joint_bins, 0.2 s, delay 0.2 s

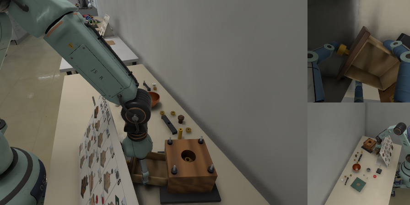R joints 18 22 114 6 38 4, 381 -134 812, -6 2 -100, 89 -45 -7, 104, tips 0 -54 147, 54 32 147, -54 31 147. Torso joints 186. Base. Camera 316 -457 1303, 30 76 -57, 93 -37 -1

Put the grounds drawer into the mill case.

131 131 125 128 122 115 159 128 128 128 128 128 128 128 128 128 128 128 128 128
